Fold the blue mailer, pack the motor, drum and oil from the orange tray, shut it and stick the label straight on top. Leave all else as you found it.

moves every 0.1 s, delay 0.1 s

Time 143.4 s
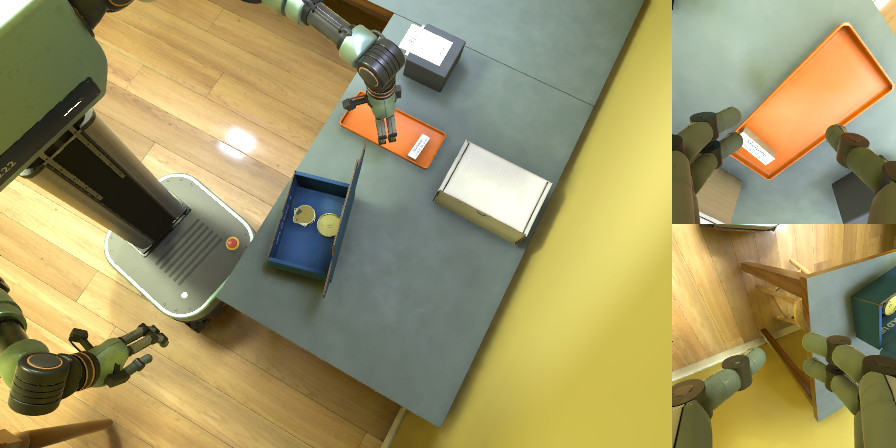C574 R409753260537590524555458573030t500476645i512523647m488523647e329736286 L530775387509600500489501599069t500543645i512457647m488458647e457711430

L537504488501484500500
L527503493501465500500
L521501496500459500500
L517500498500458500500
L516500498500458500500
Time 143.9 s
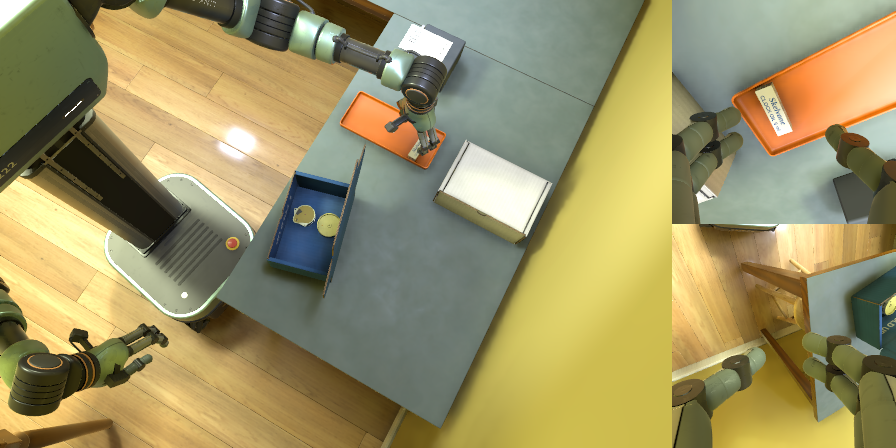C574 R409753260537590524555458573030t500476645i512523647m488523647e329736286 L545777383506600504438500578069t500543645i512457647m488458647e467712409

L512501498500467500500
L505500499500484500500
hold
hold
hold
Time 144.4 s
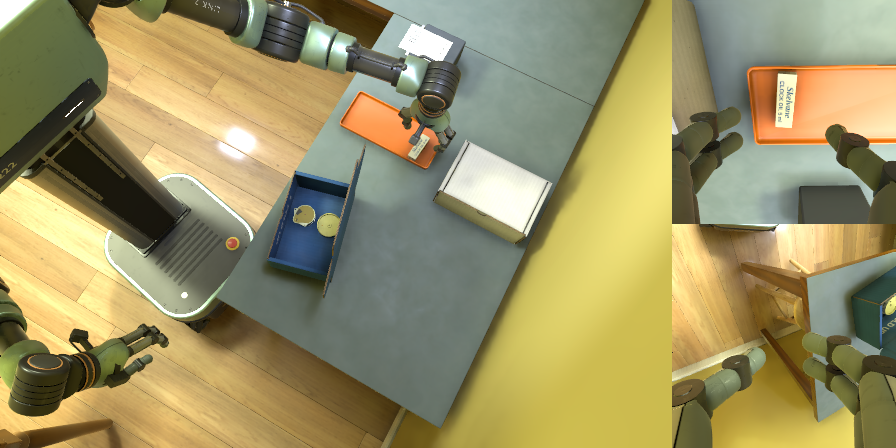C574 R409753260537590524555458573030t500476645i512523647m488523647e329736286 L548778383504600506417500556069t500543645i512457647m488458647e470710403

hold
L498498500
hold
hold
hold
L498511501t500492500i500508500m500508500
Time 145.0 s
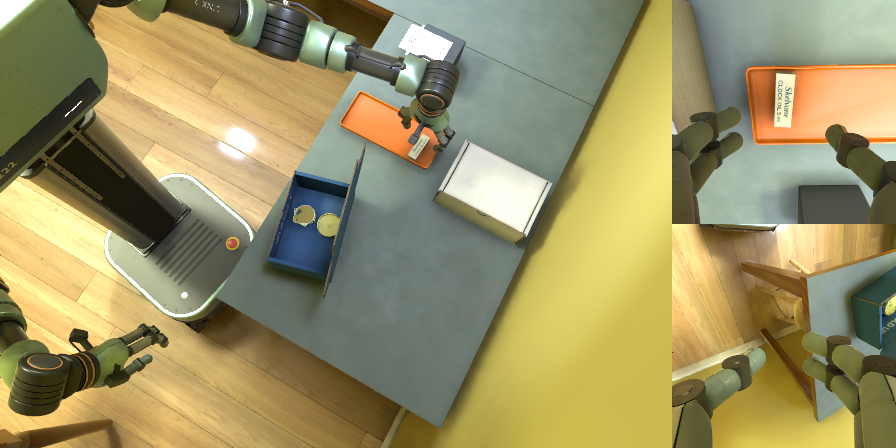C574 R409753260537590524555458573030t500476645i512523647m488523647e329735286 L548777383504600506417500556069t500543645i512457647m488458647e470710404

L498525501500501500500t500488500i500512500m500512500
L498532501t500488500i500512500m500512500
L498531501t500497500i500502500m500502500
L498524500t500489497i500509498m500509498
L498516500t500497499i500503499m500503499
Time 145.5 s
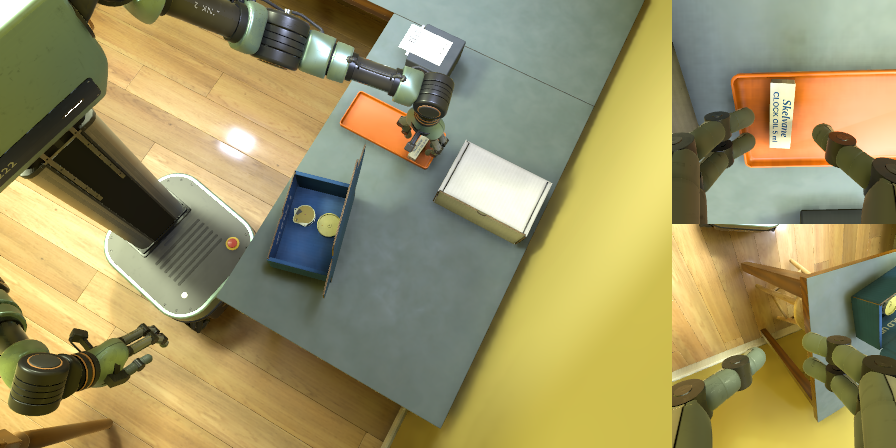C574 R409753260537590524555458573030t500476645i512523647m488523647e329736286 L548792383503600505418500557047t500532645i512468647m488468647e471710397

L499506500t500488497i500510498m500510498
Lt500502502i500500501m500500501
L499498500t500495500i500504500m500504500
Lt500505502i500497501m500497501
Lt500498501i500503501m500503501
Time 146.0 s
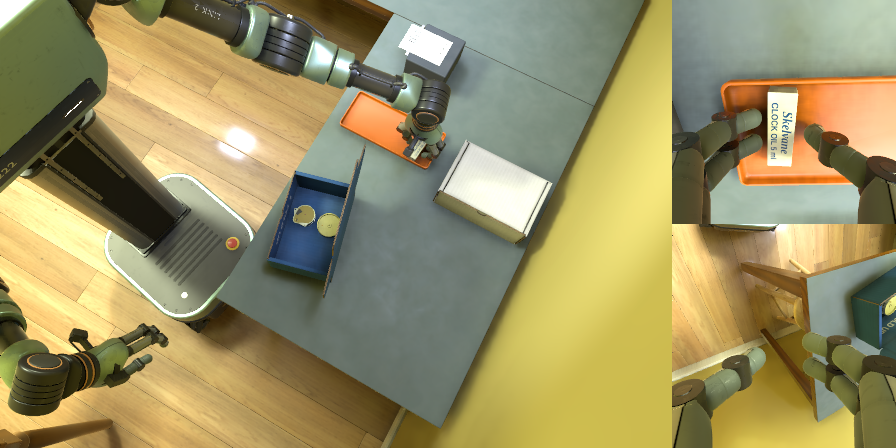C574 R409753260537590524554458573030t500476645i512523647m488523647e329736286 L548795383504600505418500557033t500525645i512474646m488475646e472709395

Lt500497501i500504501m500504501
Li500505500
Lt500495500i500506500m500506500
Lt500495500i500506500m500506500
Lt500495500i500506500m500506500
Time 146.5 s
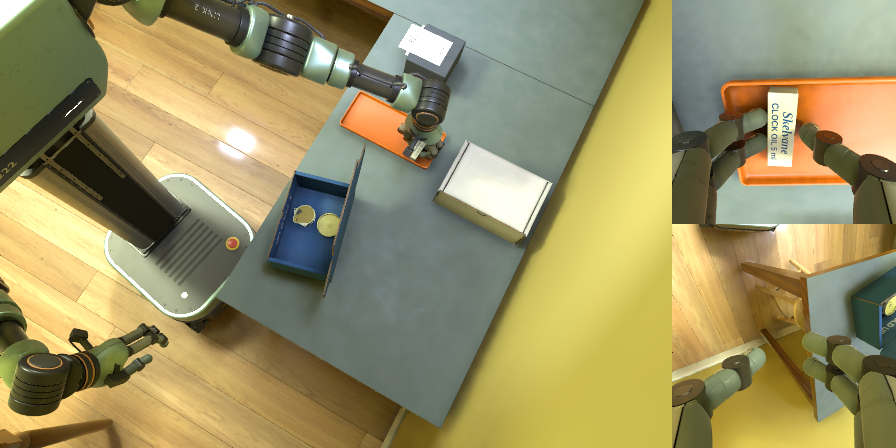C574 R409753260537590524555458573030t500476645i512523647m488523647e329735286 L548795383504600505418500557022t500520646i512480647m488481647e472709395

Lt500495500i500506500m500506500
Lt500498499i500502499m500502499
Lt500495498i500504498m500504498
Lt500494497i500505498m500504498
Lt500493497m500505498
L499494500t500494498
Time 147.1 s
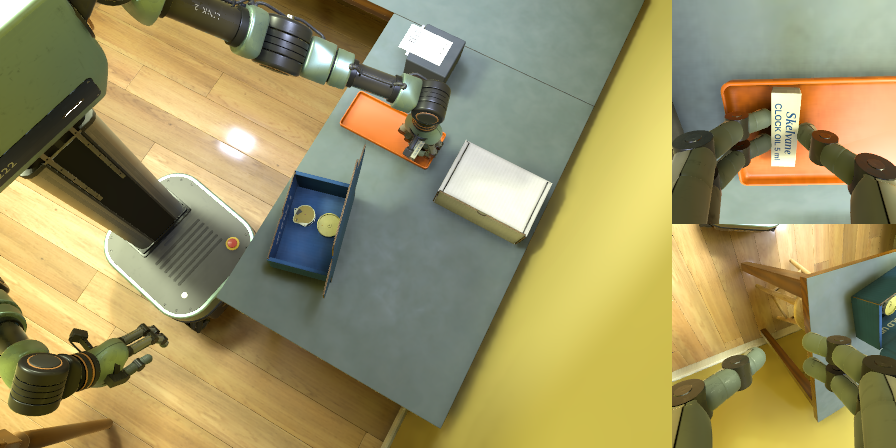C574 R409753260537590524555458573030t500476645i512523647m488523647e329736286 L548795383504600506418500557018t500518646i512483647m488483647e472709395

L498488501500501500500
L494478503500505500500
L489470505500508500500
L485467507500511500500
L475473510500519500500
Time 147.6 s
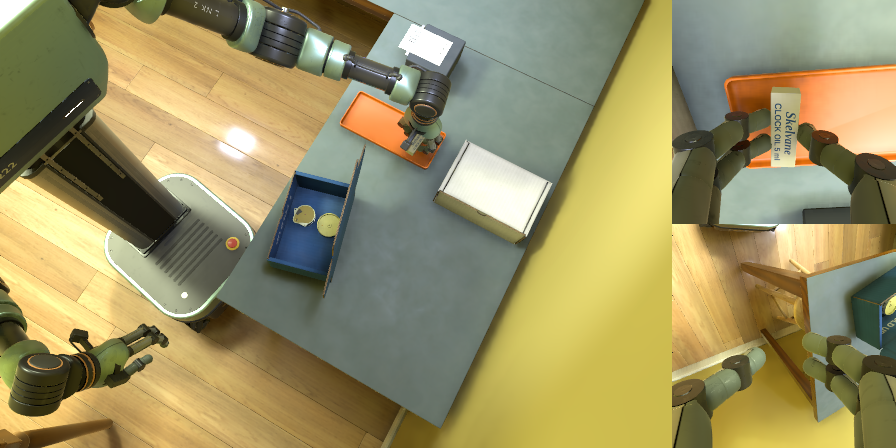C574 R409753260537590524554458573030t500476645i512523647m488523647e329735286 L545785384505600505423500564018t500518645i512483647m488483647e467713407

L464481513500527500500
L454484511500528500500
L446482508500527500500
L443480503500524501500
L443479499499521501500
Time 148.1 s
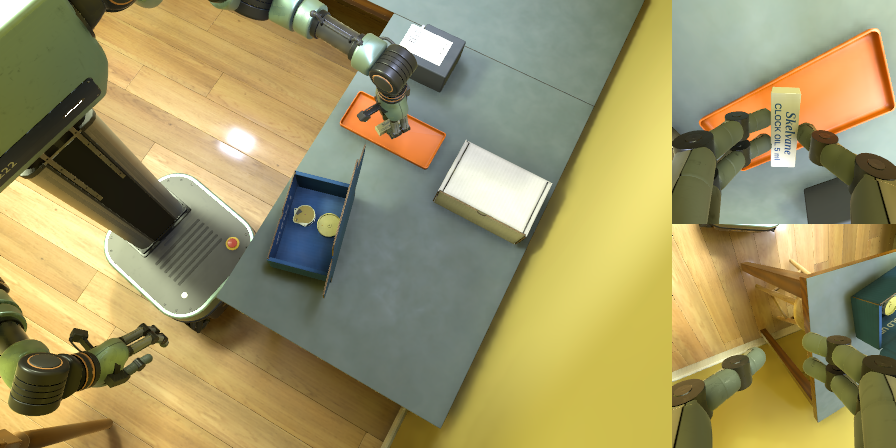C574 R409752260537590524554458573030t500476645i512523647m488523647e329735286 L523774390508600504460500592018t500518645i512483647m488483647e454706439

L443480492499519501500
L446483486500518501500
L458489479500516501500
L475495471499511501500
L486498466499507501500
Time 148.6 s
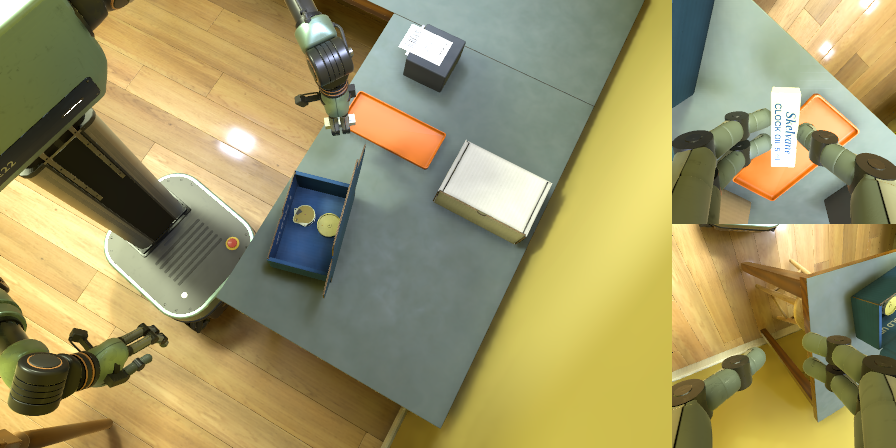C574 R409753260537590524555458573030t500476645i512523647m488523647e329736286 L496766384508600501493499600018t500518645i512483647m488483647e451697449

L489500464500507500500
L489502460500507500500
L490502459500507500500
L489502454500507500500
L488503450500508499500
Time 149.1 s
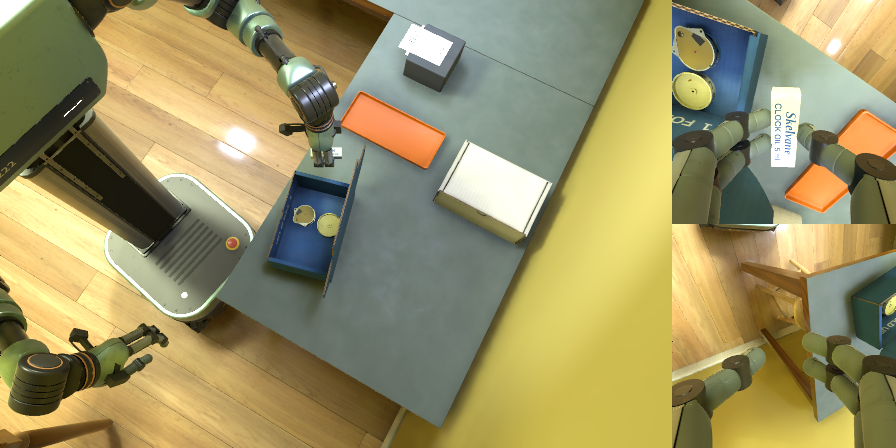C574 R409753260537590524555458573030t500476645i512523647m488523647e329736286 L491767363507600500506500600018t500518645i512483647m488483647e437728420

L487504445500509499500
L486504443500509500500
L486504442500509500500
L486503441500509500500
L489502455500507499500
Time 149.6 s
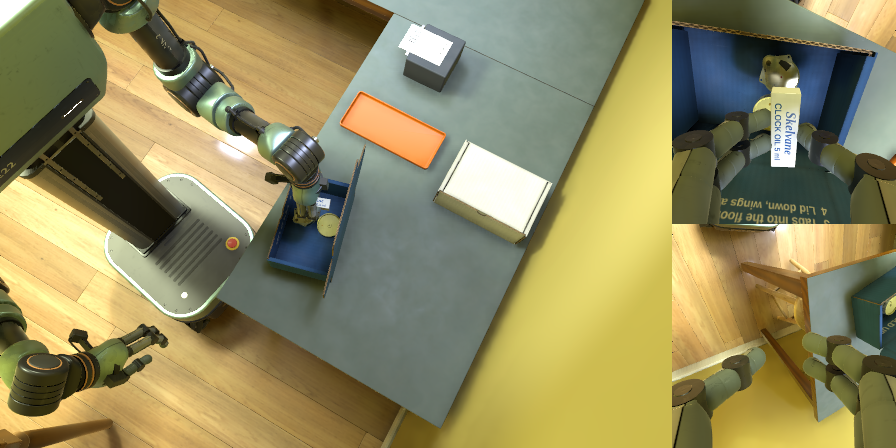C574 R409753260537590524555458573030t500476645i512523647m488523647e329736286 L483770333506600499522500598018t500518645i512483647m488483647e421735379

L495500479500504499500
hold
L500500503
hold
L499511501
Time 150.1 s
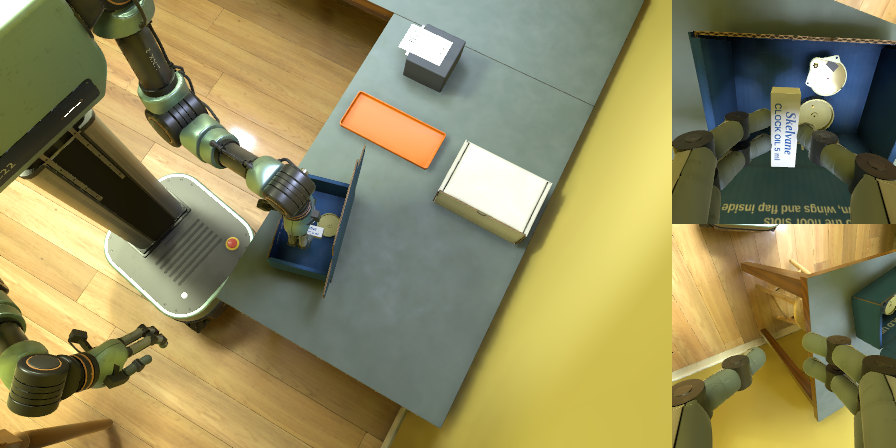C574 R409752260537590524554458573030t500476645i512523647m488523647e329735286 L481770324507600498527500596018t500518645i512483647m488483647e418735373

L499530500
L500544501500499500500
L500549501
L499542502
L499526502
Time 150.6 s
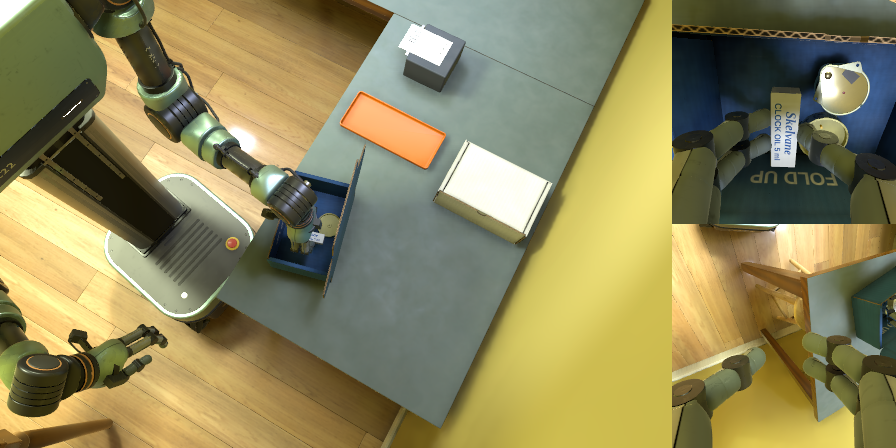C574 R409753260537590524554458573030t500476645i512523647m488523647e329736286 L481787324507600499526499596018t500518645i512483647m488483647e417735376

L500512501
L500503500
L499500500
hold
hold
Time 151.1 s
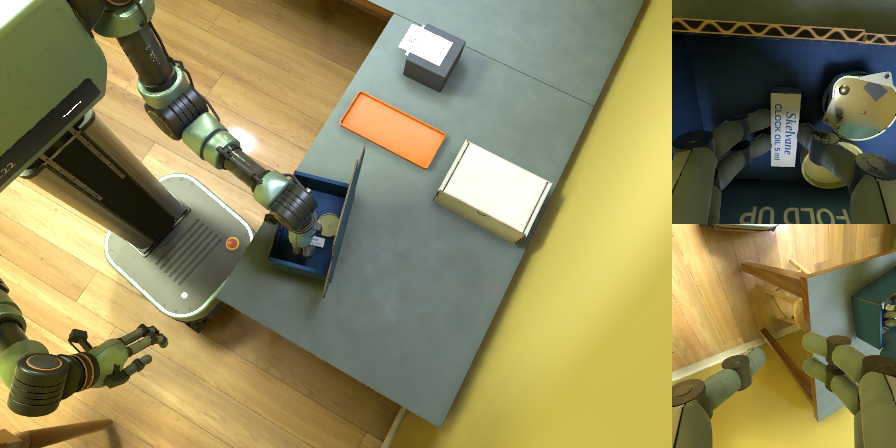C574 R409753260537590524554458573030t500476645i512523647m488523647e329735286 L481795324507600499526500596018t500518645i512483647m488483647e417736377

R507494497509512499500 Lt500495499i500504499m500503499
R513489493519524497500 L500495501t500498500i500501500m500501500
R515487491523529497500 L500475500t500501500i500499500m500499500
R515487492523529497500 L499453500499499500500t500502500i500498500m500498500
R516486492524529498500 L498445502493494502500t500503500i500497500m500497500
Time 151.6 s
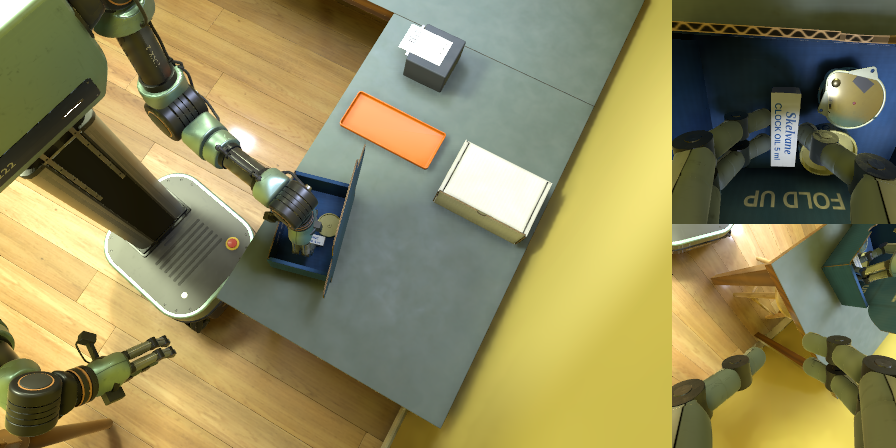C574 R415748257550581532572441538030t500476645i512523647m488523647e325733278 L481788324507600498526500597020t500519646i512482647m488482647e417735377

R517486493526528499500 L497450505486487505500t500504500i500496500m500496500
R518486493527526501500 L497464507479481507500t500505500i500495500m500494500
R517487493528523503500 L497478508474477509500
R518486493530520504500 L495486508471475511500m500497500
R517486493532518505500 L494490508471474513500
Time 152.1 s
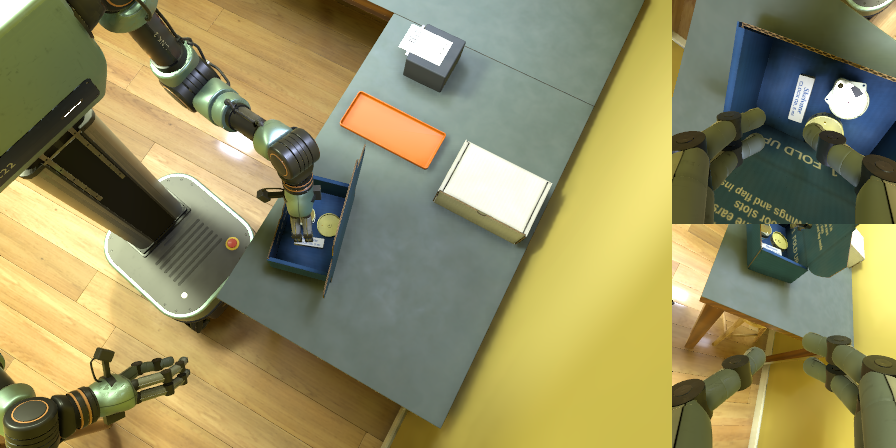C574 R425741252566563540575441470030t500476645i512523647m488523647e323730271 L480768325501594466494534594032t500525646i512476647m488476647e423736393

R516487492533516505500 L493492507472476516500
R516488491534514506500 L493492506473478520500
R516488492533513506500 L494492506476481525500
R516489493531512506500 L495493507478484529500
R510493495520508503500 L496494507480489533500
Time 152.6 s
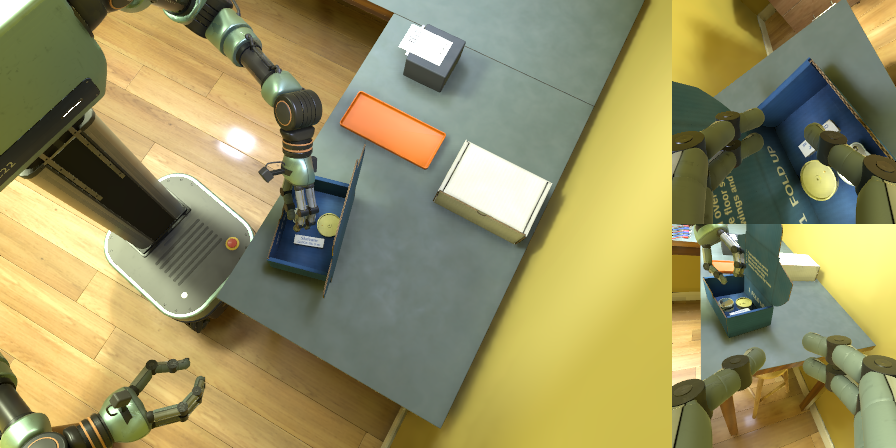C574 R434734247574540553564482425030t500476645i512523647m488523647e330728266 L476763328492568427443557559033t500525646i512476647m488475647e429725430

R503497499507503501500 L496494506481493535500
L496492505482497536500
L495492504483500535500
L495492503483501536500
L495493503485501534500
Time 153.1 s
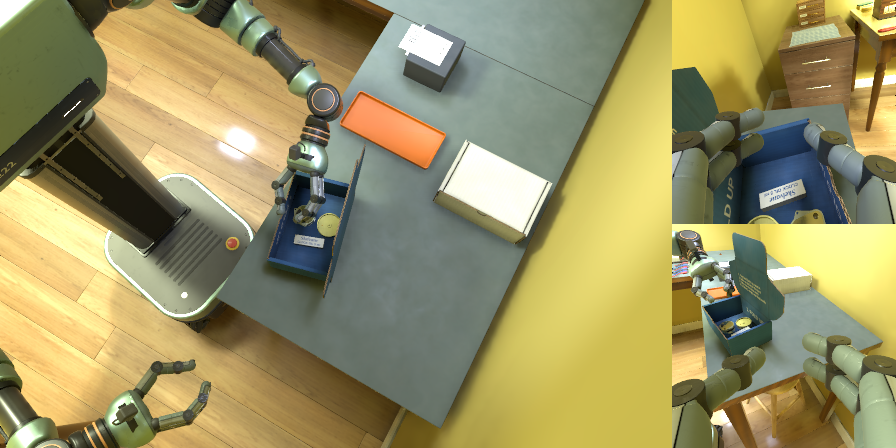C574 R436733247576535554560492420030t500476645i512523647m488523647e332728265 L473759330465523409409516539033t500525646i512476647m488475647e434723431

L497495502491500520500
L498498501496500507500
L498498500499500501500
hold
hold
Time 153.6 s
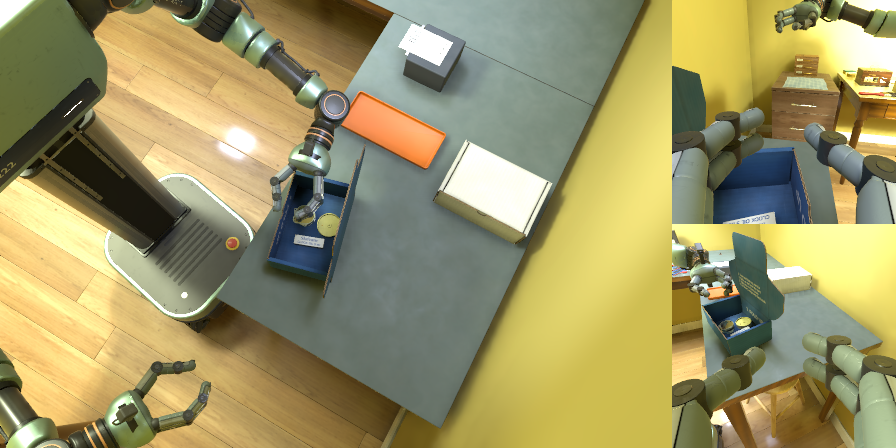C574 R436733247576535554560492421030t500476645i512523647m488523647e332728265 L473757331462508408408502538033t500525646i512476647m488475647e433725428

R499499500
hold
R499498501 L499500501
L499500501
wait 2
B501501504
B503502515
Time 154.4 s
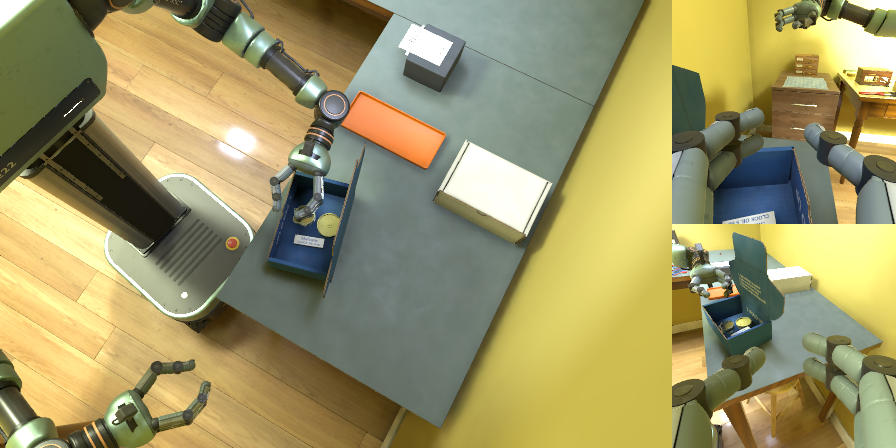C574 R436732247576535554560492421030t500476645i512523647m488523647e332728265 L473757331462508408408502538033t500525646i512476647m488475647e433725428

B506504530
L501500501 B508506545
B511508556
B513510566
B513510569
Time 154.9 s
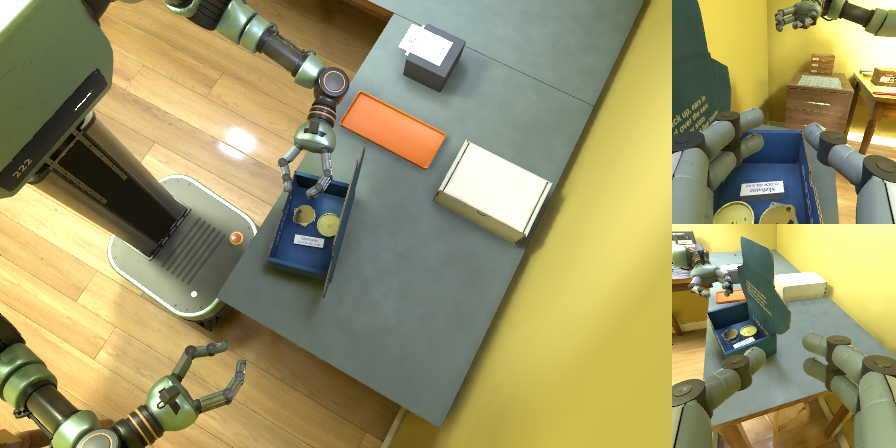C574 R457732259567535566572492431030t500476645i512523647m488523647e356728262 L481757348477509403403502524033t500525646i512476647m488475647e426725440

B513510569
B512510567
B511509560
B508506547
B506504534
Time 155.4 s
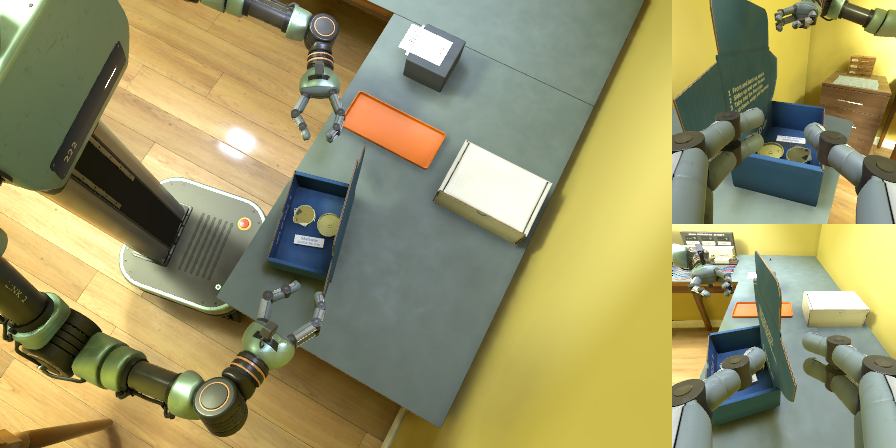C574 R487732287549535580586492450030t500476645i512523647m488523647e385728264 L488758378501508400400502499033t500525646i512476647m488475647e413725453

B504503520
hold
hold
hold
hold
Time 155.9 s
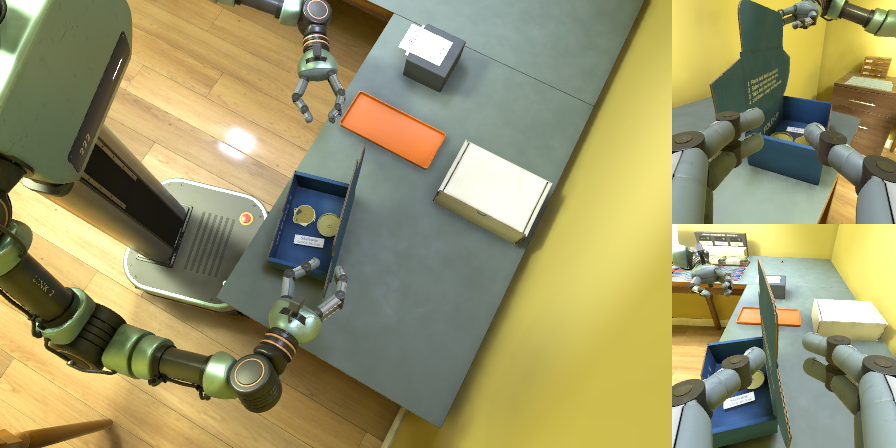C574 R492732293545535582589492455030t500476645i512523647m488523647e390728264 L489757385506508401400502494033t500525646i512476647m488475647e411725455

hold
hold
R501500507500501500500 L516499493t500499500i500501500m500502500
R502500513501501501500 L532499485
R504500515501501501500 L539500481500501501500
